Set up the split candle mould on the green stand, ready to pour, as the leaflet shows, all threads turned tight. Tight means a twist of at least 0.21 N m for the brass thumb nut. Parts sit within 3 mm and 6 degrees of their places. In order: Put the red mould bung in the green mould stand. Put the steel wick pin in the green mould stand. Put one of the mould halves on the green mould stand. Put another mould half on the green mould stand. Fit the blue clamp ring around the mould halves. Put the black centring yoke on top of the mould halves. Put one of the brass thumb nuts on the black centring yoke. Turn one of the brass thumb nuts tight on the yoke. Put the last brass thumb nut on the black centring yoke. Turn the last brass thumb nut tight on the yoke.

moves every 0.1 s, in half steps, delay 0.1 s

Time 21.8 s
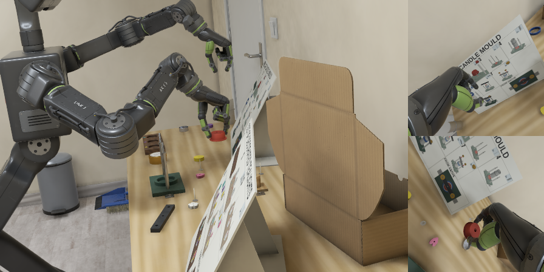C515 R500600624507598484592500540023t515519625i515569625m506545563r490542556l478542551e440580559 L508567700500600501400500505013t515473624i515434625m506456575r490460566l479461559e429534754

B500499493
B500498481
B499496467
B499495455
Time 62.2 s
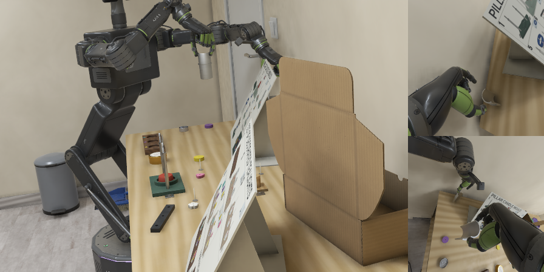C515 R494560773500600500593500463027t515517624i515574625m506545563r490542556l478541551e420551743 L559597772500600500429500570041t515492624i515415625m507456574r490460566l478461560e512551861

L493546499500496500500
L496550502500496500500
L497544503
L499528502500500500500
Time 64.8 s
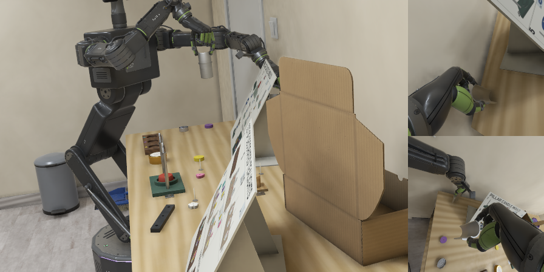C515 R495559770500600500593500463027t515517624i515574625m506545563r490542556l478541551e419551742 L558607772500600500427500568027t515482624i515425625m507456566r490459558l479460553e512556860

R498454405e472476486 L471410512500482500500m500499498r500499498
R500452404e477476490 L454404518500478500500
R500458415 L442408526500476500500m500499499l500499499
R500468436 L435416531502474501500r499499499e500446516
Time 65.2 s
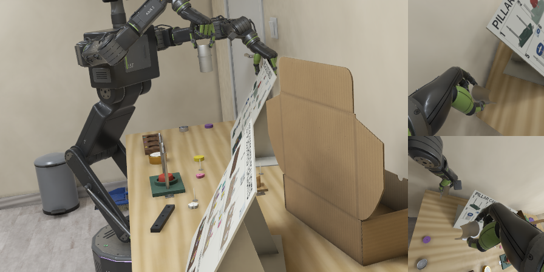C515 R495549749500600500593500463027t515517624i515574625m506545563r490542556l478541551e414545740 L551588775500600500418500557027t515482624i515425625m507455564r490458557l479459552e513546864

R500478457 L434420530502476501500e494444510
R499488480498500499500 L437430527502478501500
R500494497 L445442523502482501500
L459456517502486501500
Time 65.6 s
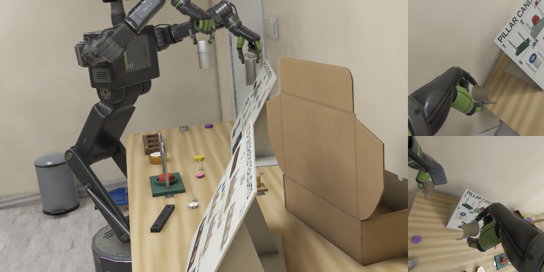C515 R495546741500600500593500464027t515517624i515574625m506545563r490542556l478541551e413543739 L537572780500600500409500542027t515482624i515425625m507455563r490458556l478458551e513534868

L472470513502490501500
L485484508
L495494503
hold
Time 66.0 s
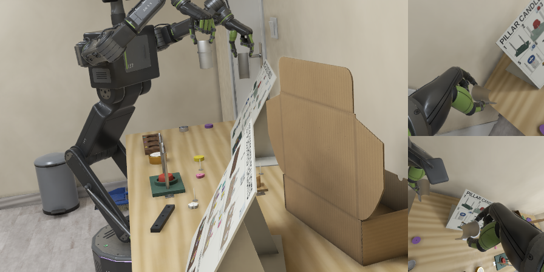C515 R496546741500600500593500463027t515517624i515574625m506545563r490542556l478541551e413543739 L532567782500600501407500536027t515482624i515425625m507455563r490458556l478458551e512530868

hold
hold
hold
R497496503
hold
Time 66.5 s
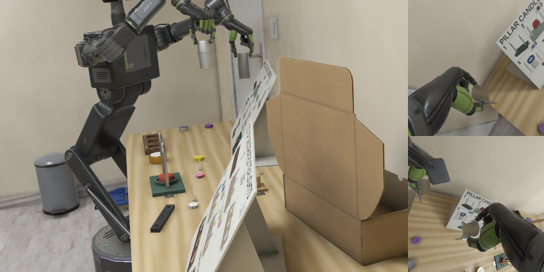C515 R496546741500600500593500463027t515517624i515574625m506545563r490542556l478541551e413543739 L532567782500600501407500536027t515482624i515425625m507455563r490458556l478458551e512530868

hold
R499496504
Lt500485497r500499500
hold
B499498500
B498490500
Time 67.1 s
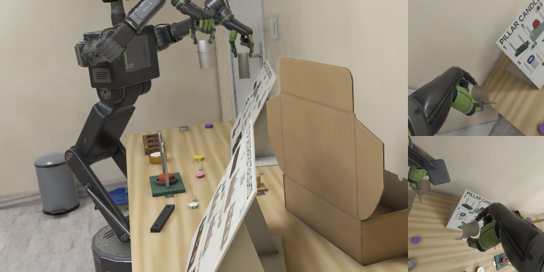C515 R495546741500600500593500463027t515517624i515574625m506545563r490542556l478541551e413542740 L532567782500600501407500536027t514482624i515425625m507455563r490457556l478458551e512530868

L496496502 B495480500
B493469500
B490460500
B488452501
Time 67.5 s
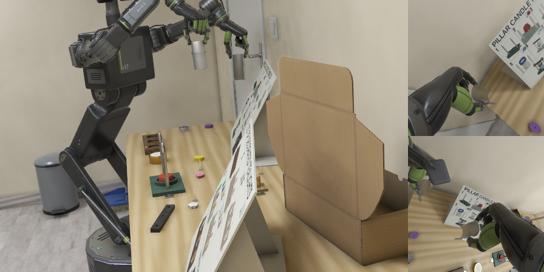C515 R488545735500600499593500463027t515517624i515574625m506545563r490542556l478541551e407542734 L525567776500600500407500536027t514482624i515425625m507455563r490457556l478458551e505530862

B487447501
B487444501
R500498503 B486442500
B486443500
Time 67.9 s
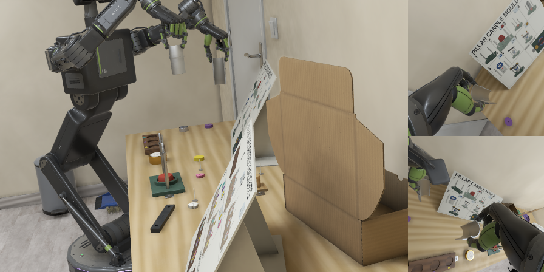C515 R469546719500600500593500464027t515517624i515574625m506545563r490542556l478541551e389542719 L505567760500600501407500536027t514482624i515425625m507455563r490457556l478458551e487530848

B486445501
B488449501
B489455500
B491463500
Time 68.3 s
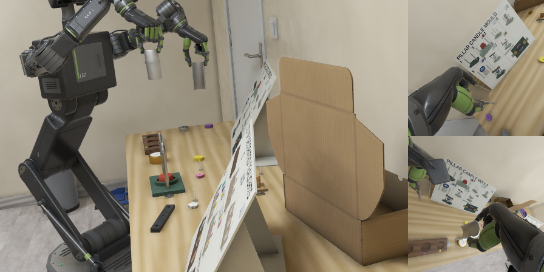C515 R450546703500600500593500464027t515517624i515574625m506545563r490542556l478541551e370542703 L486566744500600501407500536027t514482624i515425625m507455563r490457556l478458551e468530832

B493472501
B496483500
Rt499514498i502485497r500501499
B501497501
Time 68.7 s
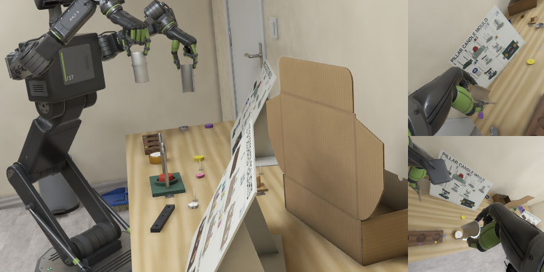C515 R441546696500600500593500464027t515517624i515574625m506545563r490542556l478541551e360542694 L478567737500600501407500536027t514482624i515425625m507455563r490457556l478458551e458530824

B504493504
B507487506
Rt502514498 B510481508
B512476510
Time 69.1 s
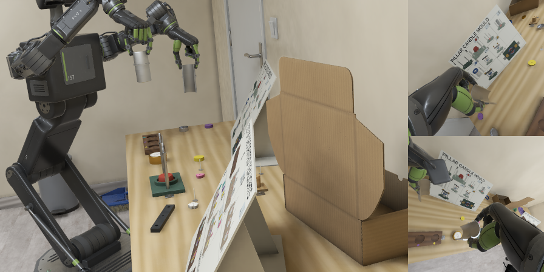C515 R444545694500600499594500465027t513517624i515574625m506545563r490543556l478541551e361542691 L480567736500600500406500535027t514482624i515425625m507455563r490457556l478458551e457530821

B515471513
B517467515
B520462517
B522458519
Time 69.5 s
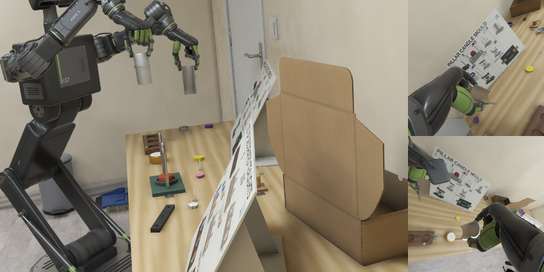C515 R446546682500600500595500469027t514517624i515574625m506545563r490543556l478541551e363543678 L480567725500600501405500531027t514482624i515425625m507455563r490457556l478458551e455530811

B524454521
B526451522
B529447524
B530444525
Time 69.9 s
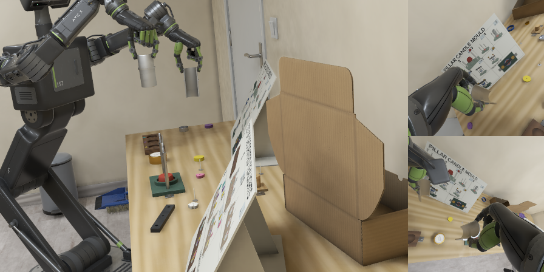C515 R451546666500600500597500475027t514517624i515574625m506545563r490543556l478541551e369543657 L483567711500600501403500525027t514482624i515425625m507455563r490457556l478458551e452530795

B531441526
B532440527
B533439528
Rt503514498 B534437528
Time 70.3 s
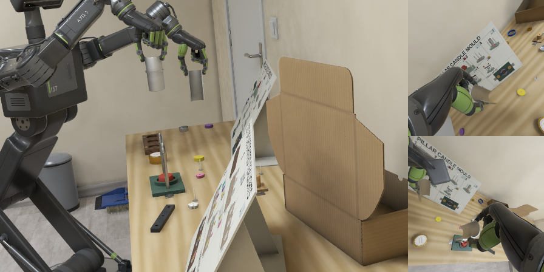C515 R459546645500600500599500483027t514517624i515574625m506545563r490543556l478541551e378543630 L487567693500600501401500517027t514482624i515425625m507455563r490457556l478458551e450530775

B534436528
B534436529
B534436529
B534437528
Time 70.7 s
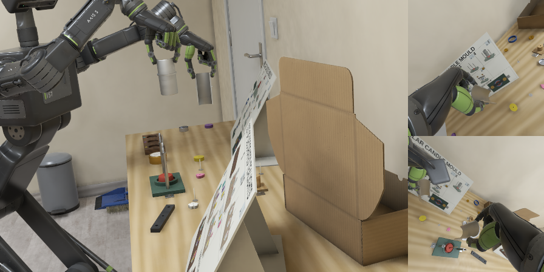C515 R470546624500600500600500492028t516517624i515573625m506545563r490543556l478541551e390542602 L493567674500600501400500508027t514482624i515425625m507455563r490457556l478458551e449530752

B533439527
B533440527
Rt500515498 B531441527
B529444525
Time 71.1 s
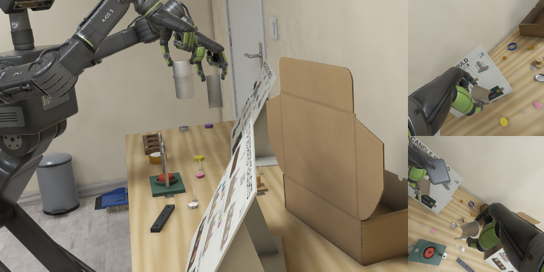C515 R483546604500600500600500501028t516517624i515573625m506545563r490543556l478541551e405542575 L501567656500600501400500499027t514482624i515425625m507455563r490457556l478458551e450530730

B528447523
B527450522
B525454521
B523458519
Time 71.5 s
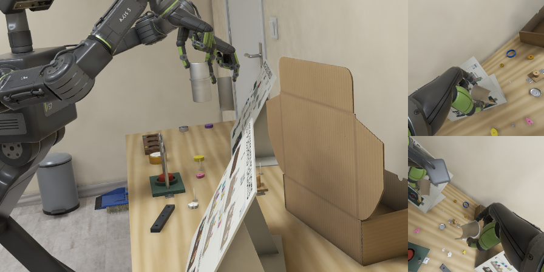C515 R494546588500600500600500508027t515517624i515573625m506545563r490543556l478541551e419542553 L509567641500600501400500492027t514482624i515425625m507455563r490457556l478458551e453530712

B520461518
B517466515
B515471513
B513476511
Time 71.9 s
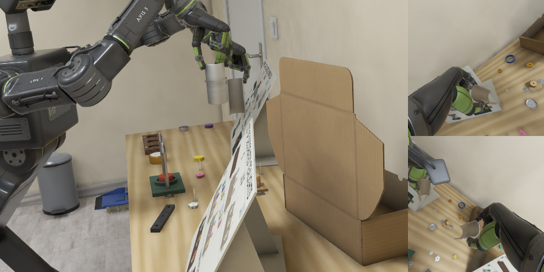C515 R503546577500600500599500513027t515517624i515573625m506545563r490543556l478541551e431542538 L515567631500600501401500487027t514482624i515425625m507455563r490457556l478458551e456530698

B510480509
B507486506
B504491504
hold
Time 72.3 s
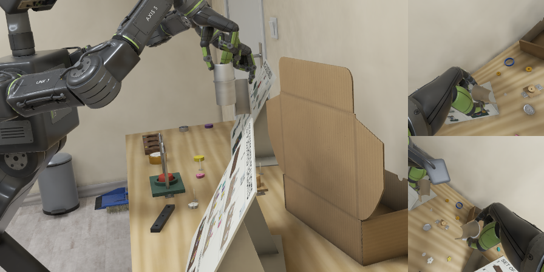C515 R507546573500600500599500515027t515517624i515573625m506545563r490543556l478541551e437542531 L519567627499600501401500485027t514482624i515425625m507455563r490457556l478458551e457530691

hold
hold
hold
hold
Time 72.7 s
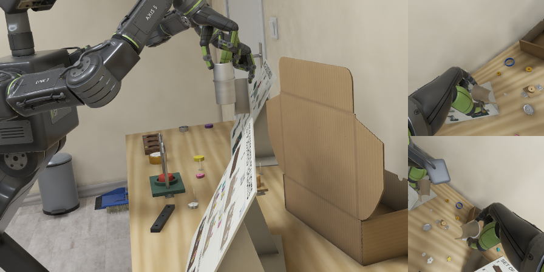C515 R507545573500600500599500515027t515517624i515573625m506545563r490543556l478541551e437542530 L518566627500600500401500484027t514482624i515425625m507455563r490457556l478458551e457530691

hold
hold
Lt502486498
hold
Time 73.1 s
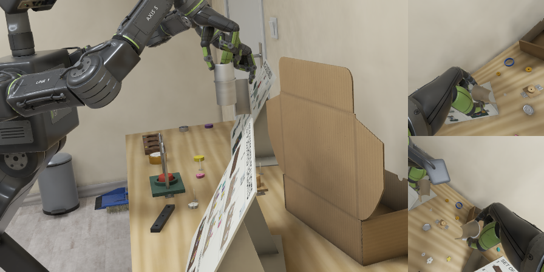C515 R507546573500600500599500515027t515517624i515573625m506545563r490543556l478541551e437543530 L518567627500600501401500484027t514482624i515425625m507455563r490457556l478458551e457530690

hold
R476508509
R454522516
R432532526
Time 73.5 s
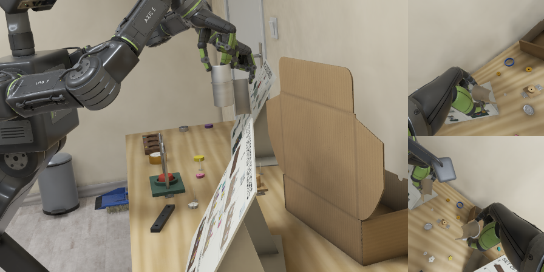C515 R504547574500600500599500515027t515517624i515573625m506545563r490543556l478541551e437543529 L518567627500600501401500484027t515483624i515426625m507455563r490457556l478458551e457530690

R417538539
R413542551
R413542559e488504484
R418538569e494480495
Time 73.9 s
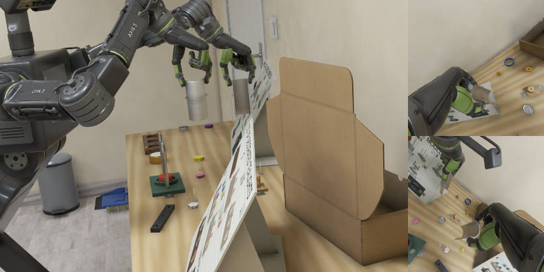C515 R487557583501600500599499515027t515517624i515573625m506545563r490543556l478541551e434550523 L518567627500600501401500484027t515483624i515426625m507455563r490457556l478458551e457530690

R420536576499502502500e505476507
R424532583e516468525
R430528585e524464540
R443520583e525460544
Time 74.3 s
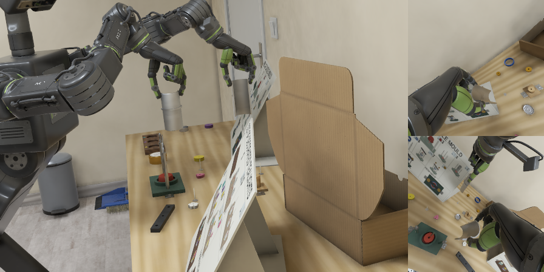C515 R470565599500600499599500515027t515517624i515573625m506545563r490543556l478541551e434545525 L518567627500600501401500484027t515483624i515426625m507455563r490457556l478458551e457530690

R454516574500500500500e524462548
R467510556e521478543
R478506537e513484530 Lt500485498
R488502519e505488515
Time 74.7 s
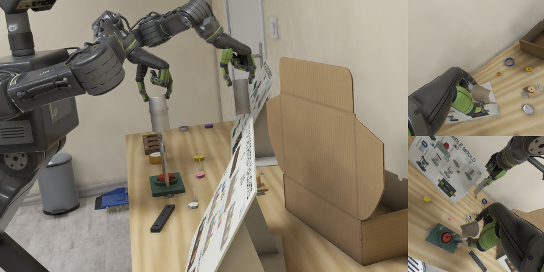C515 R461569614500600499599500515027t515517624i515573625m506545563r490543556l478541551e439537535 L518567627500600500401500484027t515483624i515426625m507455563r490457556l478458551e457530690

Re500494503
hold
hold
hold
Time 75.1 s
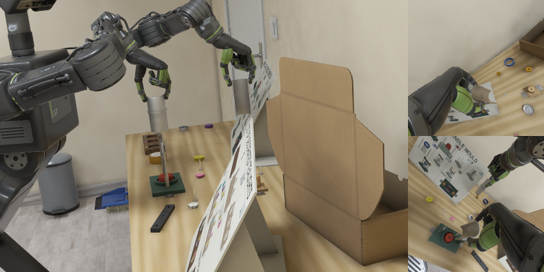C515 R460569615500600499599500515027t515517624i515573625m506545563r490543556l478541551e440536537 L518567627500600501401500484027t515483624i515426625m507455563r490457556l478458551e457530690

hold
hold
R502520491494504500500
R506544484487508502500
R503570487
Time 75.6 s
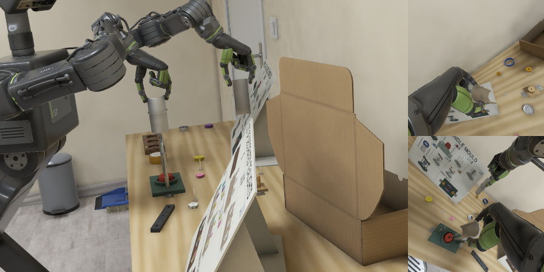C515 R461571614500600498599500513027t515517624i515573625m506545563r490543556l478541551e440536537 L518567627500600501401500484027t514483624i515426625m507455563r490457556l478458551e457530690

R500586494
R497592497
R497584500498500499500
R497564500
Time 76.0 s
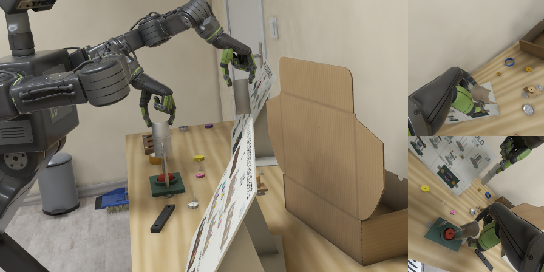C515 R461589613499600494599502511027t515517624i515573625m506545563r490543556l478541551e441546536 L518567627500600501401500484027t514483624i515426625m507455563r490457556l478458551e457530690

R497542500500500500500e500522497
R499520502e500510497
Re500502500 Le500498497
R497500500
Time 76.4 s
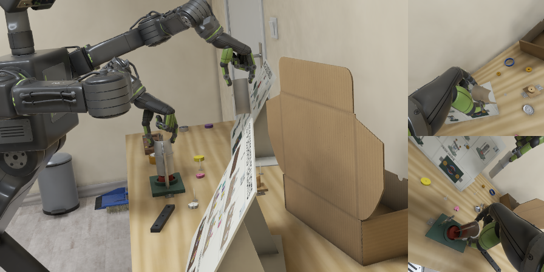C515 R461599613499600494599502511027t515517624i515573625m506545563r490543556l478541551e442552536 L518566627500600500401500484027t514483624i515426625m507455563r490457556l478458551e458529690

hold
hold
hold
hold
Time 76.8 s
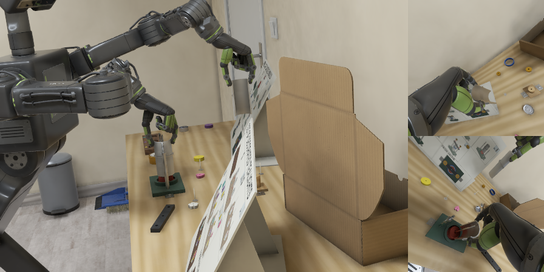C515 R461600612499600494599502511027t515517624i515573625m506545563r490543556l478541551e442552536 L518567627500600500401500484027t514483624i515426625m507455563r490457556l478458551e457530690

hold
hold
R498498499
hold
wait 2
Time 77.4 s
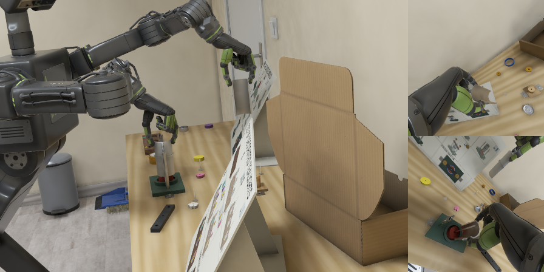C515 R461600612499600494599502511027t515517624i515573625m506545563r490543556l478541551e442552536 L518567627500600501401500484027t514483624i515426625m507455563r490457556l478458551e457530690

R499500502
R497504500497498500500
R497508500494498500500
R496508502
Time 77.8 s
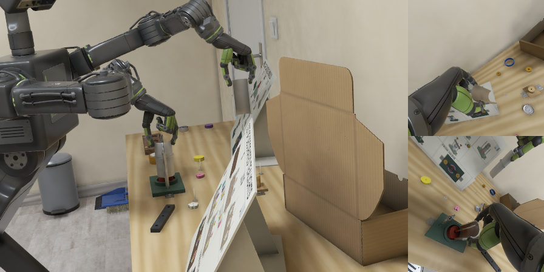C515 R461601612498600492599502512027t515517624i515573625m506545563r490543556l478541551e442552536 L518567627500600501401500484027t514483624i515426625m507455563r490457556l478458551e457530690

R496506505
R496506507
R496504510
R498504509
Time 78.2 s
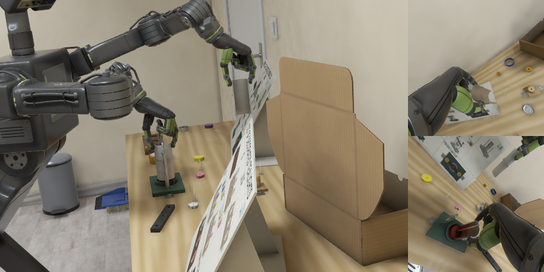C515 R461603613498600491599503512027t515517624i515573625m506545563r490543556l478541551e442553538 L518567627500600501401500484027t514483624i515426625m507455563r490457556l478458551e457530690

R499506504
R497508500
R497508500
R497506500
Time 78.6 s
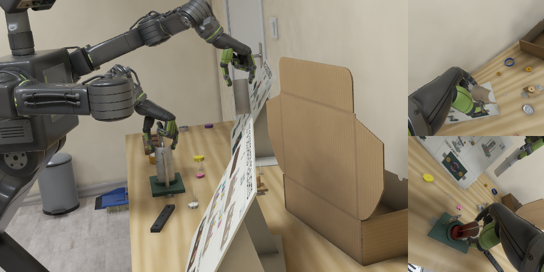C515 R461605614498600491599503512027t515517624i515573625m506545563r490543556l478541551e443554539 L518567627500600500401500484027t514483624i515426625m507455563r490457556l478458551e457530690

R497504500
R497504500
hold
R497498500
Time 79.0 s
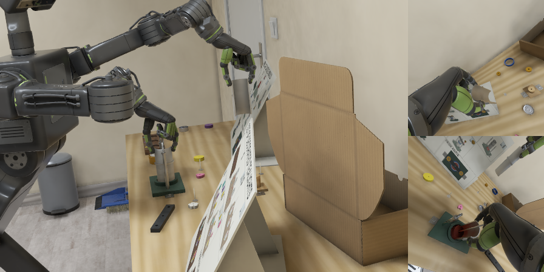C515 R461606614499600491599503512027t515517625i515573625m506545563r490543556l478541551e443555539 L518567627500600501401500484027t514483624i515426625m507455563r490457556l478458551e457530690

hold
R500498500
hold
hold
hold
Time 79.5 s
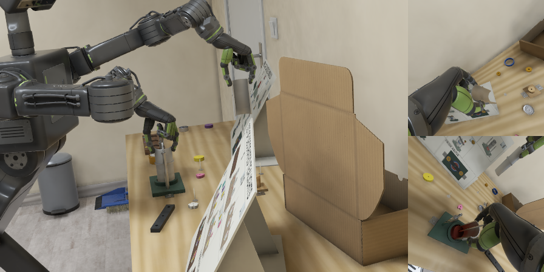C515 R461605614498600491599503512027t515517625i515573625m506545563r490543556l478541551e443555539 L518567627500600501401500484027t514483624i515426625m507455563r490457556l478458551e457530690

Rt500511499i502489498
Rt500504500i501496500
Rt500499500i500501500
Rt500497500i499503500
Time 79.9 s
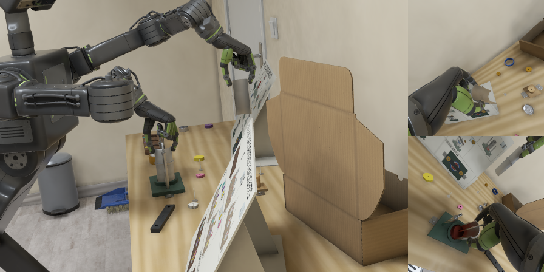C515 R461605614498600491599503512028t515516625i516573625m506545563r490543556l478541551e443555539 L518567627500600501401500484027t514483624i515426625m507455563r490457556l478458551e457530690

Rt500495500i499505500
Rt501493500i500509500m500499505r500498504l500500503
Rt500496500i500507500m500499506l500499503
Rt500499500m500500506r500498507l501498506
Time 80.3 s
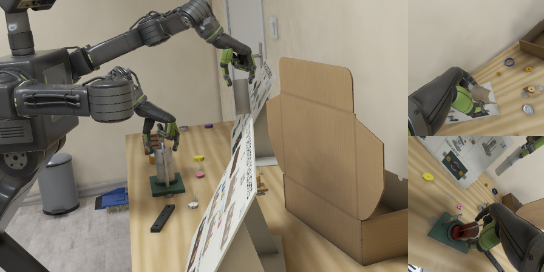C515 R461605614498600491599503512036t515511625i515579625m506545564r490542556l478541552e443555539 L518567627500600501401500484027t514483624i515426625m507455563r490457556l478458551e457530690

R497494500m500500506
R497472500t500501500m500500505r500500504l500500503
R499450502r500500502l500500502
R497442500m500500502r500500502
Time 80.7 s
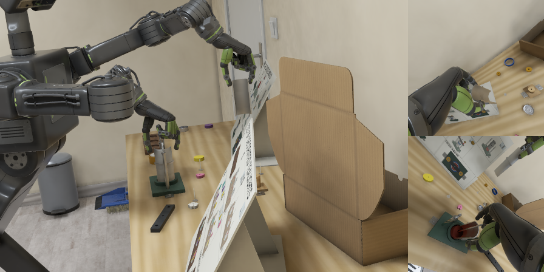C515 R461603614498600491599503512039t515509625i515583625m506544572r490540563l479539557e443554539 L518567627500600501401500484027t514483624i515426625m507455563r490457556l478458551e457530690

R497446500r500500502
R497468500l500500501
R499490502
hold
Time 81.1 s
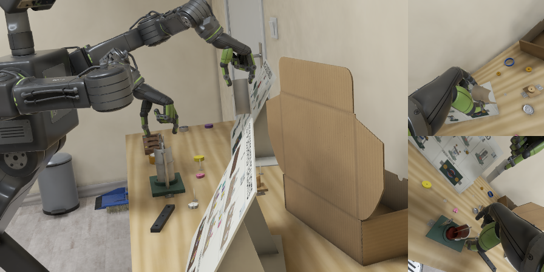C515 R461593614498600491599503512039t515510625i515583625m506544574r490541566l478539559e443549539 L518567627500600500401500484027t514483624i515426625m507455563r490457556l478458551e457529690

hold
R514482491
R533464478
R552448466
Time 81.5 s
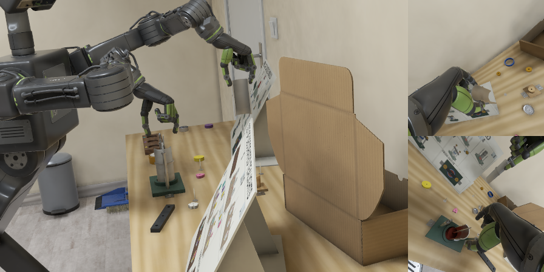C515 R462592613498600491599503512039t515510625i515583625m506544574r490541566l478539559e443548538 L518567627500600500401500484027t514483624i515426625m507455563r490457556l478458551e457530690

R567436458e478470465
R574428456
R577426455500500500500
R580426458
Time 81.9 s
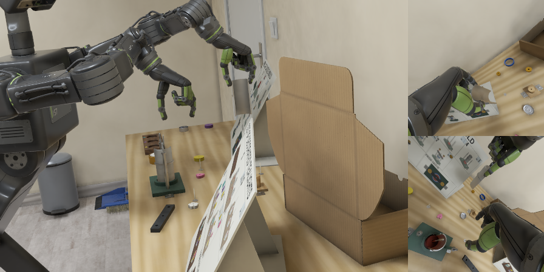C515 R477579605498600491599503512039t515510625i515583625m506544574r490541566l478539559e438542532 L518567627500600501401500484027t514483624i515426625m507455563r490457556l478458551e457530690

R580424464
R579422471
R578420478
R569426491
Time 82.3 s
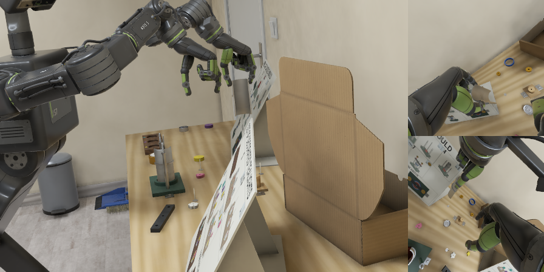C515 R495562596498600491599503512039t515510625i515583625m506544574r490541566l478539559e438536533 L518567627500600501401500484027t514483624i515426625m507455563r490457556l478458551e457530690

R558434506e513464549 L493498502
R541450514e512468547 L472502499
R524466518 L446506495
R508482512 L417508491
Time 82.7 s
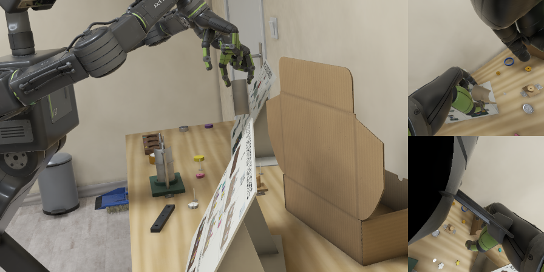C515 R509548596498600491599503512039t515510625i515583625m506544574r490541566l478539559e440528543 L516567627500600501401500484027t514483624i515426625m507455563r490457556l478458551e457529691

L397506487
R497498500 L385506482500502500500e495490512
L380504479e494484500
L380502479e496482489
